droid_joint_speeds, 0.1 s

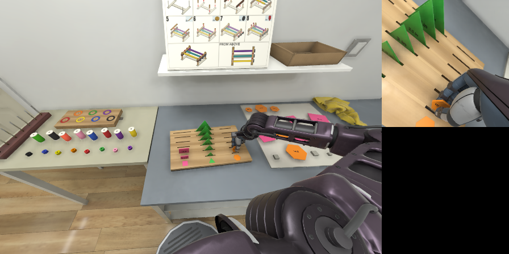R joints 99 99 -121 122 -117 61 -124, 320 -388 42, -30 16 -94, 86 -38 -34, 0, tips 12 32 104, 20 44 105, 5 45 104, -8 35 50, -18 34 46. Torso joints 635. Base. Head -28 47. Camera 120 -41 556, 60 -32 -73, -47 -88 0

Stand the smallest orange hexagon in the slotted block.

[-0.03, -0.05, -0.04, -0.06, -0.02, -0.08, 0.02, 1.00, 0.000, 0.000, 0.000, 0.000, 0.000, 0.000, 0.000, 0.000, 0.000, 0.000, 0.000, 0.000, 0.000, 0.000, 0.000, 0.000, 0.000, 0.000, 0.00, 0.00, 0.00]
